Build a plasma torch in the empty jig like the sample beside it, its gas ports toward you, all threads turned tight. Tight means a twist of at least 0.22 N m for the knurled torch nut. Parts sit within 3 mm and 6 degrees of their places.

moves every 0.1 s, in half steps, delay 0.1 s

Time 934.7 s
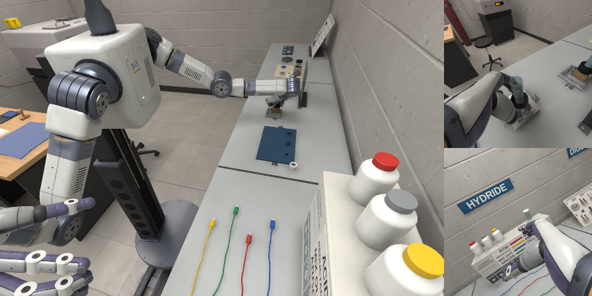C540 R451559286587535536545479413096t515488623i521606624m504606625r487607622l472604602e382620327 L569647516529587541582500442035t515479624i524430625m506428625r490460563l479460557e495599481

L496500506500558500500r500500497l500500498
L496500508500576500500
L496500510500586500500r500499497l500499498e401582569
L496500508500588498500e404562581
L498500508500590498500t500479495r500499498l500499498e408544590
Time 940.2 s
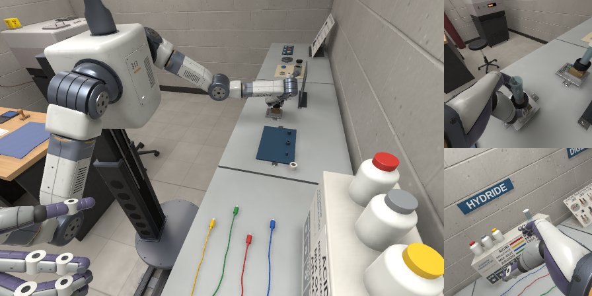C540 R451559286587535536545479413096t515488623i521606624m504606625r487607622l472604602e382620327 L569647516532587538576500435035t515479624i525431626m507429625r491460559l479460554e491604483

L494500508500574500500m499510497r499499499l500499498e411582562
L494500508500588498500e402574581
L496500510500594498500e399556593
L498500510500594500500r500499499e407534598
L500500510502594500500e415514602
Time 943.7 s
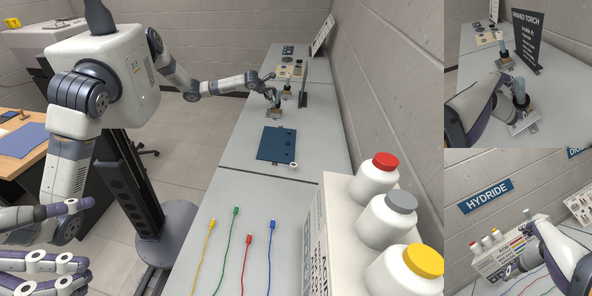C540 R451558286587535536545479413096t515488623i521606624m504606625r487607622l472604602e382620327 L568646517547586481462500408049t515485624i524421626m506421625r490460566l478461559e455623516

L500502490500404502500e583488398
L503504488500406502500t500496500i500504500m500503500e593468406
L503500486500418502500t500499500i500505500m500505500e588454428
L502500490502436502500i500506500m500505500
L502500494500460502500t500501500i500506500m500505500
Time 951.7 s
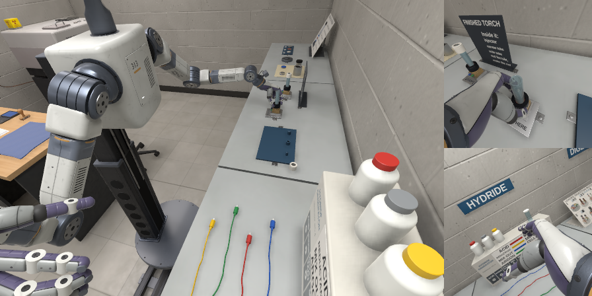C540 R451558286587535536545479413096t515488623i521606624m504606625r487607622l472604602e382620327 L569647517520587455409500459035t515479624i524430626m506429625r490458556l478458551e454608537

L510500506498578500500
L510500504498576500500t500487497i499507498m500506498
L508500502498566500500t500497500i500502500m500502500
L506500500498550500500t500502500i500499500m500498500
L502498500500528500500t499503500i500496500m500496500
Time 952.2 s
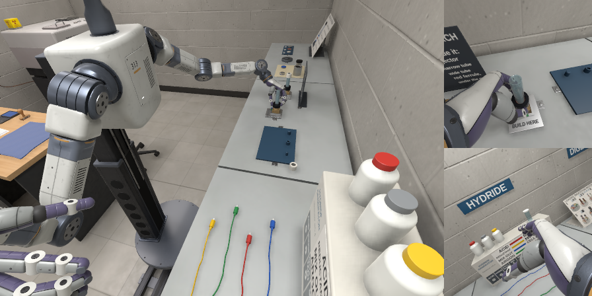C540 R451559286587535536545479413096t515488623i521606624m504606625r487607622l472604602e382620327 L570647517490587451402500521036t516480624i525429626m506429625r490458556l478458551e472599533

L500498500500504500500t499506500i500492500m500493500r500500501l500500501
L498500502502478502500t499506500i499492500m500494500r500500503l500501504
L496502502500456502500t499503500i499496500r500501503l501503504
L492502502500436502500r500502507l500501504
L490500500500424500500t500499500l500500502e406540533
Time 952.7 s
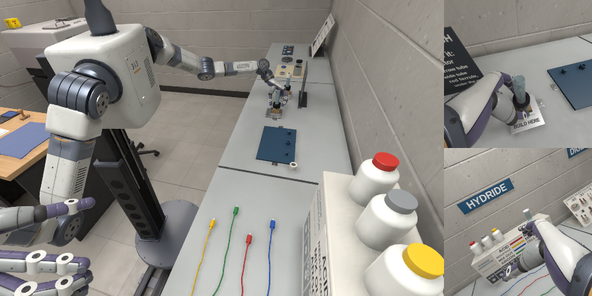C540 R451559286587535536545479413096t515488623i521606624m504606625r487607622l472604602e382620327 L570648518490587451402499519051t515487625i524420626m506422625r490458559l478460554e472599533

L492498496500420498500t500499500r500500504l500500502e420550508
L492498494498418498500r500500502e437554485
L494498494498416500500r500500502l501500502e458556466
L496498496500414500500
L496500496500410500500l500500502
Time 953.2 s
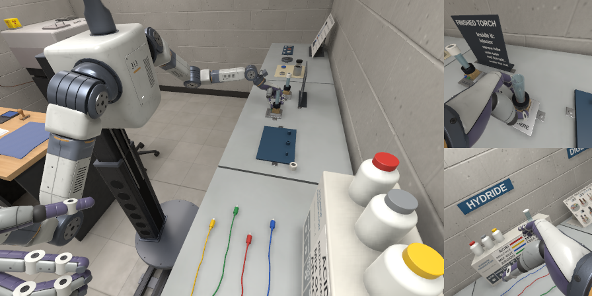C540 R451558286587535536545479413096t515488623i521606624m504606625r487607622l472604602e382620327 L569647517523587456412499453050t515486624i524421626m506421625r490460565l478460557e453611534

L496500494500410500500
L496500492500410500500
L498500490500410500500l501500501
L498502490500410502500e561514397
L501502488500410502500e575496402
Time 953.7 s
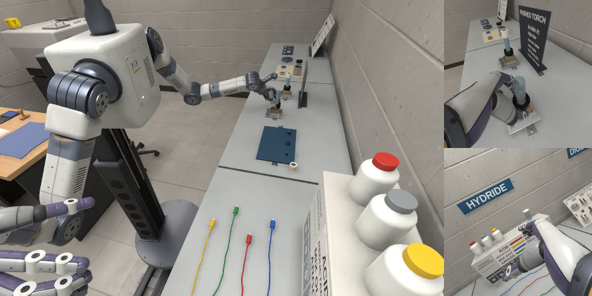C540 R451558286587535536545479413096t515488623i521606624m504606625r487607622l472604602e382620327 L568647517548586484469500405050t515486624i524421626m506421625r490460566l478460559e456624511

L501502488500410502500e584476412
L503502486500408502500e594458420
L505502488500408504500e602438425
L507500488500412504500t500495500i500505500m500505500e606420429
L504498490500426502500
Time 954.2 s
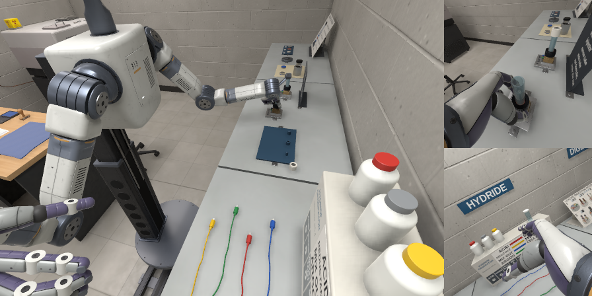C540 R451559286587535536545479413096t515488623i521606624m504606625r487607622l472604602e382620327 L569648517546586522545499411050t515486624i524421626m506421625r490460566l479460560e476618490

L502498492500442502500t500495500i500506500m500505500
L500498496500466500500t500496500i500506500m500505500
L500498498t500501500i500506500m500505500
Lt500501500i500507500m500499500
Lt501492499i500503499m500502499l500500499
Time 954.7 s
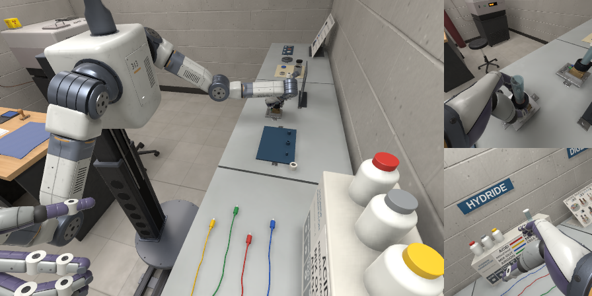C540 R451559286587535536545479413096t515488623i521606624m504606625r487607622l472604602e382620327 L569647516532586539578499438038t515481625i524429626m506428625r490460566l479460560e492603482

Lt501482497i499505498m500505498r500500497l500500497
Li499505498m500507498
Lt501486497i499507498m500506498r500500497
Lt501485497i499509498m500507498r500500497l501499498
L498500502500516500500m500508498l501499498
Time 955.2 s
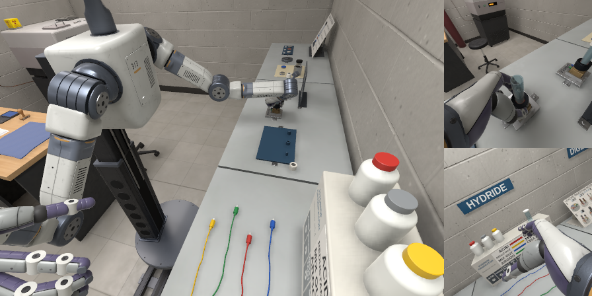C540 R451559286587535536545479413096t515488623i521606624m504606625r487607622l472604602e382620327 L569647516532586539578499437035t515479624i524429625m506428625r490460563l479460557e492603482

L498500504500536500500t501484496r500500497l500499498
L496500506500560500500t502482496i499509498r500500497l500500498
L496500510500578500500t502480496i499510498m500509498l500500498
L496500510500586500500t502479495i498511498r500499497l500499498
L496500510500588500500t501479495l500499498e408552584
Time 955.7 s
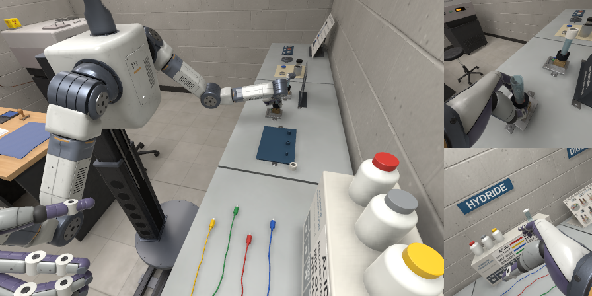C540 R451559286587535536545479413096t515488623i521606624m504606625r487607622l472604602e382620327 L569647516544587524550499413035t515479624i524430625m506429625r490460559l479459553e479617488

L498500510500590500500e413534594
L500500510500590498500r500499499l500500499e421516598
L502500510500590498500e431500599
L504500510500588498500e443484603
L504500510500588500500r499499499e457466604
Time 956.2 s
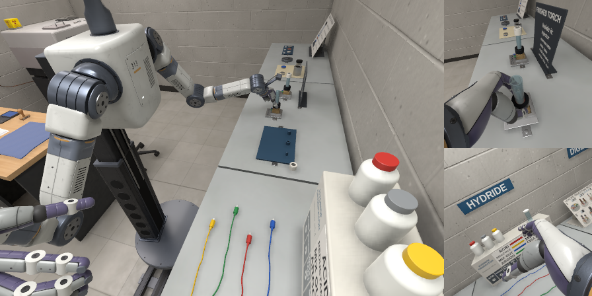C540 R451558286587535536545479413096t515488623i521606624m504606625r487607622l472604602e382620327 L569647517548587487475500403035t516480624i524430626m507429625r490458557l478458551e458624511

L506502508498590500500
L506502508498588500500
L506502508498584500500
L506500508498582500500
L508500506498578502500
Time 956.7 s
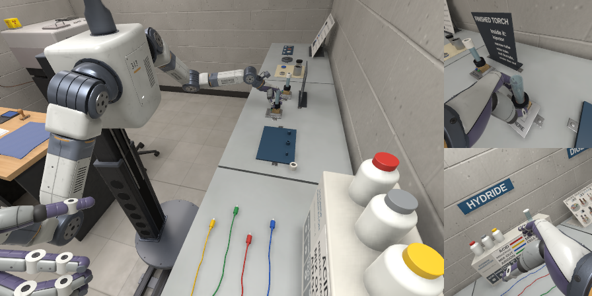C540 R451558286587535536545479413096t515488623i521606624m504606625r487607622l472604602e382620327 L569648517526587458415500447035t516479624i524430626m507429625r490457556l478458551e453612534

L508502506498576502500
L510502506498578500500
L508500504498576500500t500488497i499507498m500506498
L506500502498564500500t500498500i500501500m500501500
L504500502498548500500t500502500i500498500m500498500
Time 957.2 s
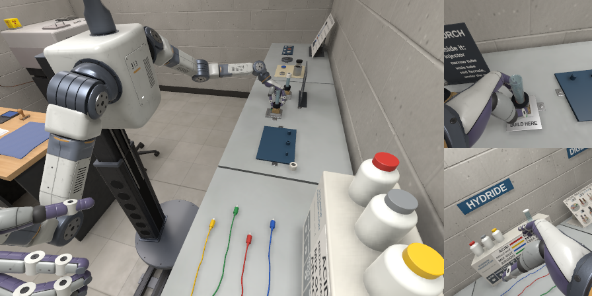C540 R451559286587535536545479413096t515488623i521606624m504606625r487607622l472604602e382620327 L570648517494587451401500512035t516479624i524429626m507429625r490457556l478458551e468601534

L502498502500526500500t499504500i500496500m500496500
L500498500500502500500t499507500i499491500m500493500r500501501l500501501
L498500502500476500500t499506500i499492499r501503503l500501504
L496500504500454500500t499502500i500496500r500502506l500501503
L492500502500436500500l501501505
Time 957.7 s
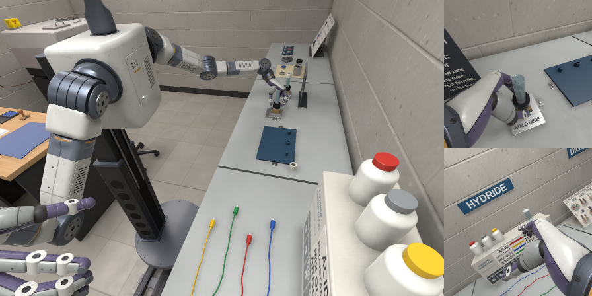C540 R451559286587535536545479413096t515488623i521606624m504606625r487607622l472604602e382620327 L570648517487587452404500527050t515486625i523421626m507422625r490459557l478459552e475598531

L492500500500426500500i500501500r500500503l501501504
L490500496498424500500t500499500i500501500r500500502l501501504e423526528
L492498494498424498500r500500502e441530509
L494498494498422498500r500500502e457542484
L496498494500420500500r500500502l500500501
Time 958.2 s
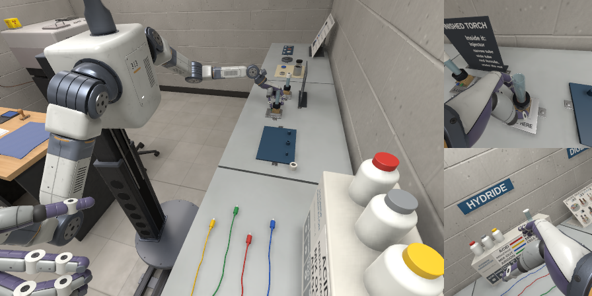C540 R451558286587535536545479413096t515488623i521606624m504606625r487607622l472604602e382620327 L569648518516587453406500467049t515485624i524421626m507421625r490460563l479461559e455606539

L496500496500416500500r500500502
L496500496500410500500
L496500496500410500500
L498500492500410500500
L498502492500410502500e559524397
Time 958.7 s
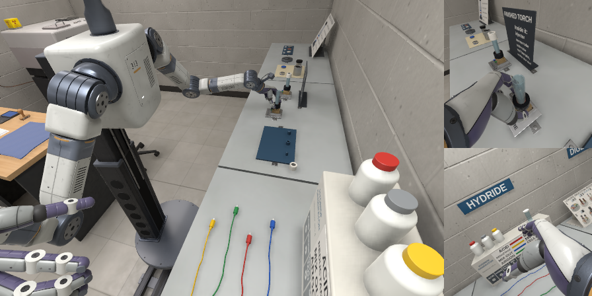C540 R451558286587535536545479413096t515488623i521606624m504606625r487607622l472604602e382620327 L569647517544586476451500413049t515485624i524421626m507421625r490460566l478461560e454620522

L498502490500410502500e571506399
L500502490500408502500e583488400
L503502488500408502500e591470402
L505502488500410502500e598450411
L505500488500410504500t500499500i500502500m500501500
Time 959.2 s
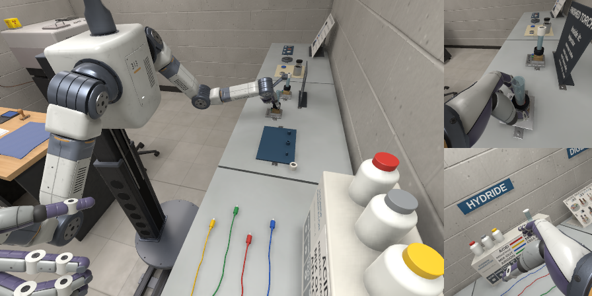C540 R451558286587535536545479413096t515488623i521606624m504606625r487607622l472604602e382620327 L568648517549586513526500404049t515485624i524421626m507421625r490460566l478461560e470621498

L504500490500420504500t500495500i500505500m500505500
L504498492500436502500i500505500
L500500496500460500500t500495500i500506500m500505500
L498498496500482500500t500496500i500506500m500505500
L498500500t500501500i500506500m500505500
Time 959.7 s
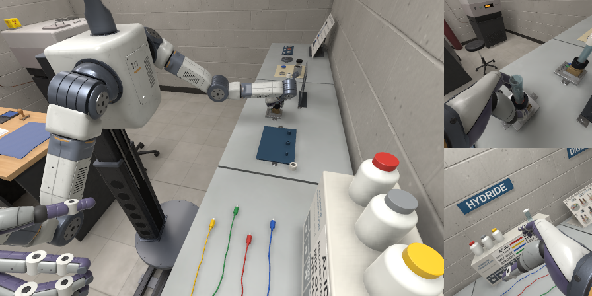C540 R452559286587535536545479413096t515488623i521606624m504606625r487607622l472604602e382620327 L569648516532586539577500436040t515481625i524426626m507426625r490460566l478461560e491603483

Lm500501500
Lt501491499i500504499m499503499r500500499l501500499
Lt501481496i499506498m499505498r500500497l501500497
L500500500500504500500t502474494i499510497m499510497
L500500502500520500500t502471491i498513496m500512495r500500497l501500497
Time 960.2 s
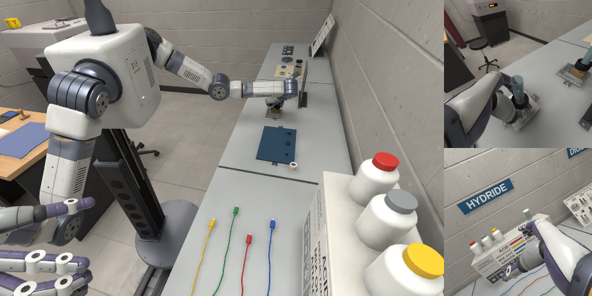C540 R451558286587535536545479413096t515488623i521606624m504606625r487607622l472604602e382620327 L569648516531586540578500438036t515480625i524430626m506429625r490460565l479461558e492602482

L498500504500542500500t502472492i498514496m500513495r500500497l501500498
L496500508500564500500t502471491i498516496m500514495l500500498
L494500510500580500500r500500497l500500498
L496500510500588500500l500500498e402566579
L498500510500588500500r500499497l500499498e410546590
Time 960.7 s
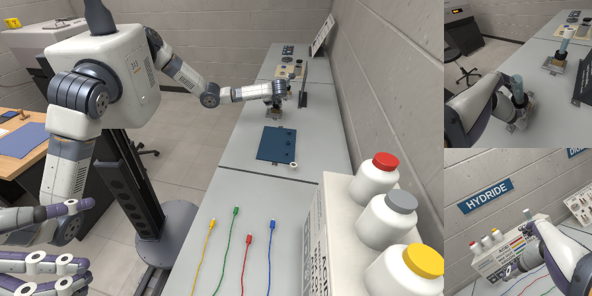C540 R451559286587535536545479413096t515488623i521606624m504606625r487607622l472604602e382620327 L569648516544587524547500412034t515479624i524431625m506429625r490460560l479461555e478617490

L500500510500590500500e415528596
L500500510500590498500e421512600
L501500512500590498500r500499499l500499499
L504500510500588500500
L506500510500588500500
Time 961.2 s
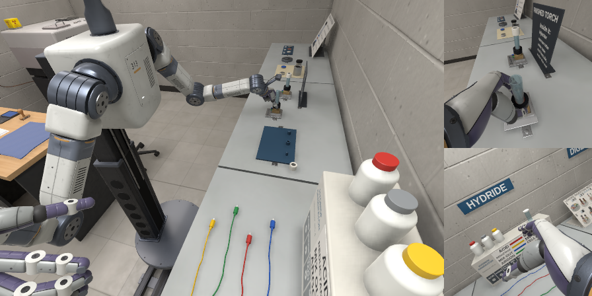C540 R451558286587535536545479413096t515488623i521606624m504606625r487607622l472604602e382620327 L569648517548587486472500404034t515479624i524431626m506429625r490459557l479460552e458623513

L506500508500588500500m500513496r499499499l500499499e475444603
L506500508498586500500
L506500508498582500500
L508500508498578500500r500498499
L508500508498574500500
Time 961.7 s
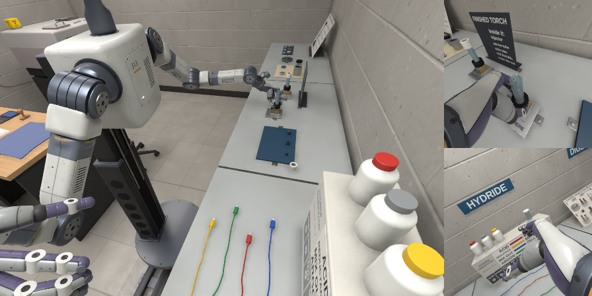C540 R451558286587535536545479413096t515488623i521606624m504606625r487607622l472604602e382620327 L569648517525587458414500449034t515479624i524430626m506429625r490458556l478458551e453610536

L508500508498574500500
L510500506498574500500
L510500504498574498500t501481495i498511497m500509497
L508500502498564498500t500495499i500502499m500502499
L506500500498550500500t500501500i500498500m500498500
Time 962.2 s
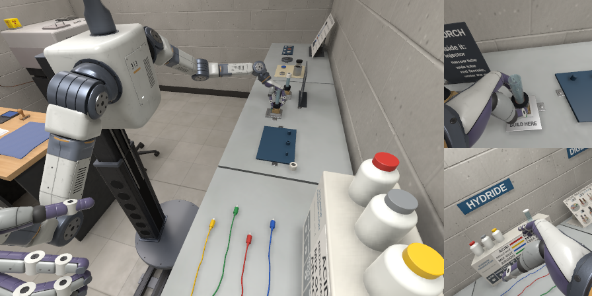C540 R451559286587535536545479413096t515488623i521606624m504606625r487607622l472604602e382620327 L570648517495587451401500511034t516479624i524430626m506429625r490457556l478458551e468600535

L504500498500528500500t499503500i500496500m500496500
L500498500500504500500t499505500i500492500m500493500r500501501l500500501
L498500504502478500500t498506500i500492500m500493500r500502504l501502503
L494500506500456502500t499504500i500495500m500496500l501503504
L492500502500436502500t499501500m500499500r500502506l500501504
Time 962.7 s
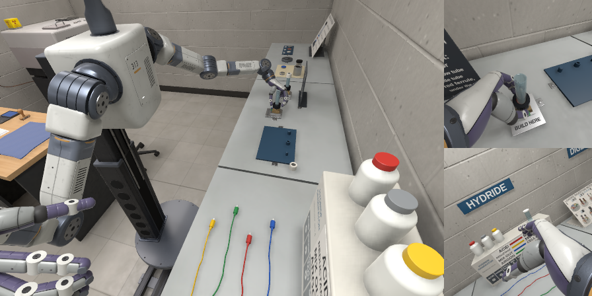C540 R452559286586535536545479413096t515488623i521606624m504606625r487607622l472604602e382620327 L570648517487587452404500527048t516485624i524422626m506422625r490458557l478459552e475597531

L490500498500424500500t500499500r500500504l500501502e406540537
L490498496500420498500r500500504l500500502e419548512
L492498496498422498500i500501500r500500502e438550489
L496498496498420500500r500500502l501500502e457552470
L496500494498418500500r500500502
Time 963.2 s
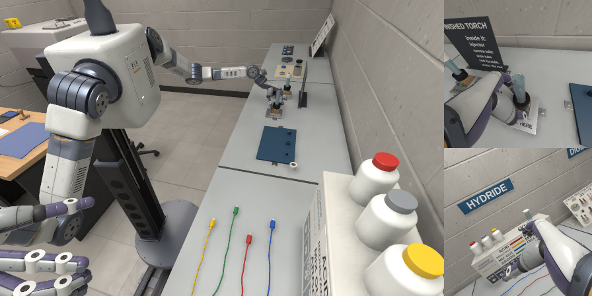C540 R451558286587535536545479413096t515488623i521606624m504606625r487607622l472604602e382620327 L569648517516587453406500467050t515486624i524421626m506421625r490459564l478461557e455608537

L496500494500412500500l500500502
L496500494500410500500r500501501l500500502
L496500494500410500500
L496500492500410500500
L498502490500410502500e559518397
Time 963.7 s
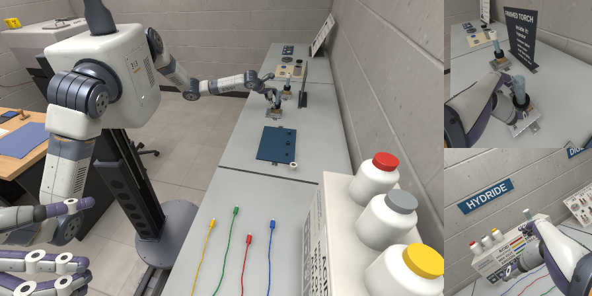C540 R451558286587535536545479413096t515488623i521606624m504606625r487607622l472604602e382620327 L569648517545586476453500412049t515486624i524421626m506421625r490460566l478461559e454622519

L501502488500410502500e573498401
L503502488500410504500e585480408
L503502486500410504500e592462416
L505502488500410502500e600444423
L505500488500410502500t500498500i500503500m500502500e604424427
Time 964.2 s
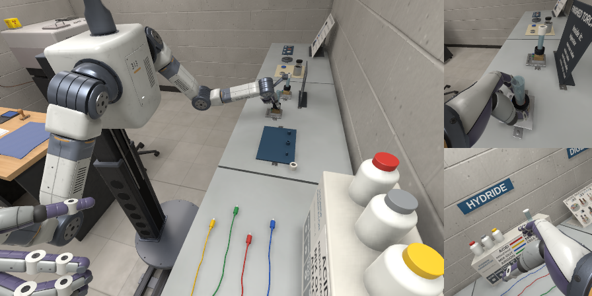C540 R451559286587535536545479413096t515488623i521606624m504606625r487607622l472604602e382620327 L569648517549586513528499404049t515486624i524421626m506421625r490460566l478461560e471621495

L504498490500422502500t500495500i500506500m500505500
L504498492500438502500
L502498494500462502500t500495500i500506500m500505500
Lt500496500i500506500m500504500
L498500500t500496500i500506500m500505500
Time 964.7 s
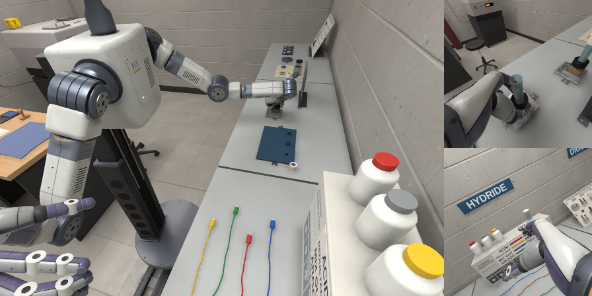C540 R451559286587535536545479413096t515488623i521606624m504606625r487607622l472604602e382620327 L569648516532586539577500436039t515481624i524428626m506426625r490460566l478461560e491603482

L498500500500500500500t500497500i499502500m500501500
L500500500t501486497i499506498m500505498r500500498l501500498
Lt502475493i498511496m500509496r500500497
Lt502470491i498514496m499512496r500500497l501500497
L500500500500506500500t502472492r500500497
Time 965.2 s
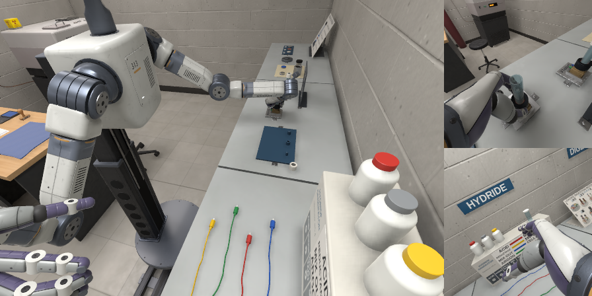C540 R451559286587535536545479413096t515488623i521606624m504606625r487607622l472604602e382620327 L569648516531586539578500438035t515479624i524430625m506428625r490460564l479461558e492602482

L498500502500522500500t502472492i498516496m499514496r500500497l501500498
L496500504500540500500m500514496r500500497l500500498
L494502506500562500500r500500497l500500498
L494500508500576500500
L494500508500584500500t502471491r500499497l500499498
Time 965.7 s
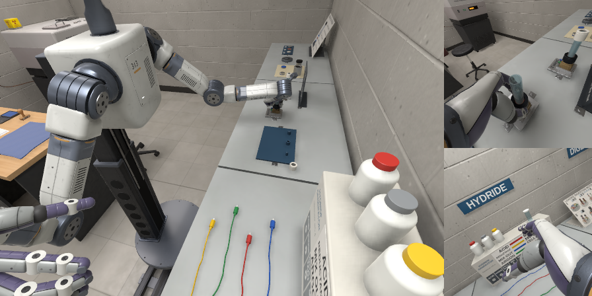C540 R451559286587535536545479413096t515488623i521606624m504606625r487607622l472604602e382620327 L569648516540587530560500420034t515479624i524431625m506429625r490460560l479461555e483613486

L496500508500586500500e410548584
L498500508500586500500e415530592
L500500508500586500500t501471491m500512496r499499499l500499498e423514596
L502502510500586498500e431500597
L502500510500580498500e443488593
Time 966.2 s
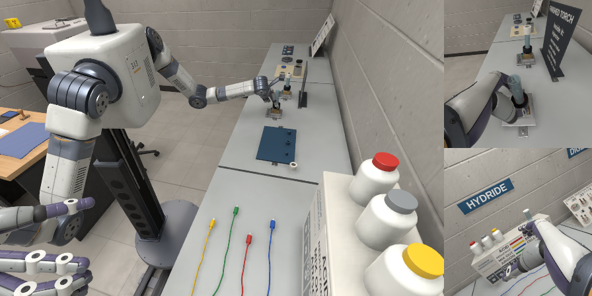C540 R451558286587535536545479413096t515488623i521606624m504606625r487607622l472604602e382620327 L569648517549587495491500400034t516479624i524430625m506429625r490459557l478459552e462624506

L502500508500566500500t500471491r500498499l500499499e460480578
L502500506498552500500e475476563
L502500506498542500500
L502500506498536500500
L502502506500534500500
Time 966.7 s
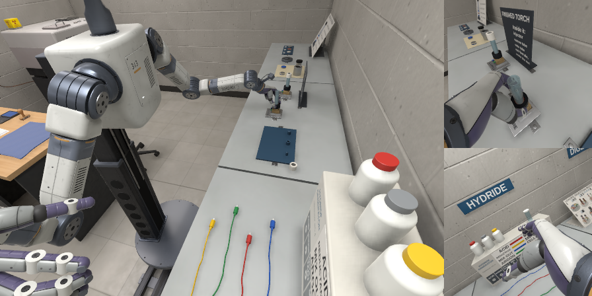C540 R451558286587535536545479413096t515488623i521606624m504606625r487607622l472604602e382620327 L569648517540587470440500420034t515479624i524431625m506429625r490457556l478458551e453619524

L504502506500534500500
L504502506498534500500
L504500506498534502500
L502500506498534502500
L502500506500534500500
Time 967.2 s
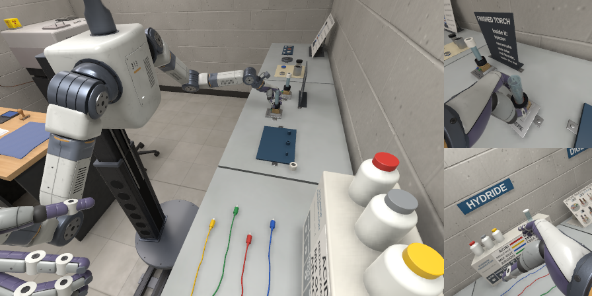C540 R451559286587535536545479413096t515488623i521606624m504606625r487607622l472604602e382620327 L569648517530587460419500441034t515479624i524431625m506428625r490457556l478458551e452613533

L504500506500532500500
L504500506498532502500
L504500508498532502500
L504500508498534500500
L504500508500534500500
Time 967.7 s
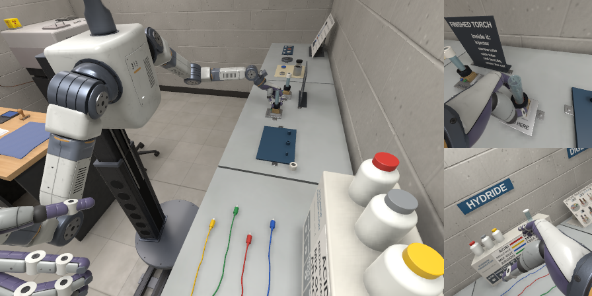C540 R451559286587535536545479413096t515488623i521606624m504606625r487607622l472604602e382620327 L569648517516587453406500467034t515479624i524430625m506428625r490457556l478458551e455606538

L504500506500532502500
L504500506500532502500
L504500504500534502500
L504500504500536500500
L502498504498532500500
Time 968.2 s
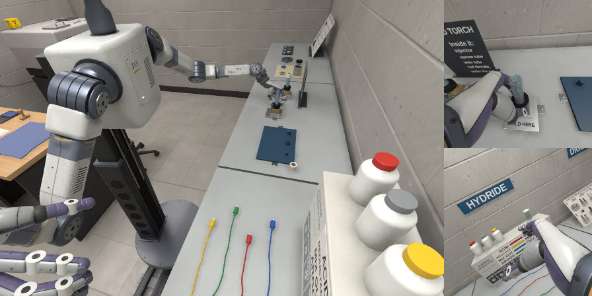C540 R451559286587535536545479413096t515488623i521606624m504606625r487607622l472604602e382620327 L569648517503587451400500495034t518479625i524430625m506430624r490457556l478458551e462603537

L500498504498524502500t495471491i499515496
L500498504500518502500
L500498504500514502500
L500498504500514502500t492471491
L500498504500514502500
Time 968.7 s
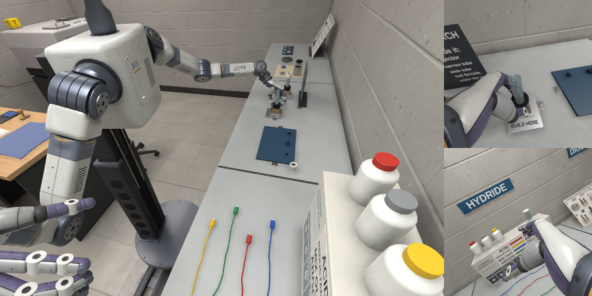C540 R452559286587535536545479413096t515488623i521606624m504606625r487607622l472604602e382620327 L570648517493587451401501514033t521479625i524431625m505431624r490457556l478458551e469601534

L500500500500498500500
Lt490471490
hold
L500500504
hold
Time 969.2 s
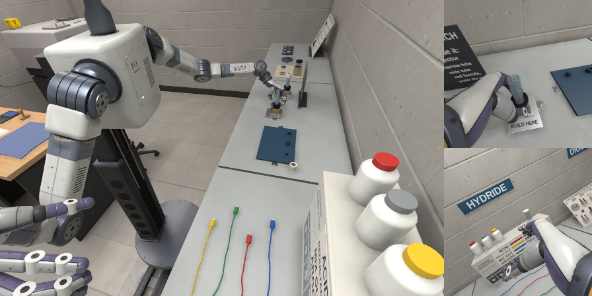C540 R451558286587535536545479413096t515488623i521606624m504606625r487607622l472604602e382620327 L570648517494587451401501515033t519479625i524431625m505430624r490457556l478458551e469601533

Lt495479494i499510497m501508498
Lt497492499i500504500m500503500
Lt500501500i500499500m500499500
Lt499503500i500497500m500497500
Lt499504500i500495500m500495500
